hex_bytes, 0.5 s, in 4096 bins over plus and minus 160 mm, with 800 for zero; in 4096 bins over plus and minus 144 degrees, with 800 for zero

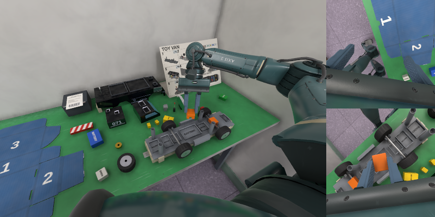R 109 354 375, -4 88 -48, -100 0 8, 29. L -456 318 2, 0 100 -1, 8 1 100, 110. Base. Head -25 43. Camera 516, 0 68 73, 100 0 0

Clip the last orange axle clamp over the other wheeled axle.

8CBA77A608B68036BCFF5800800800800800800000800800800800800
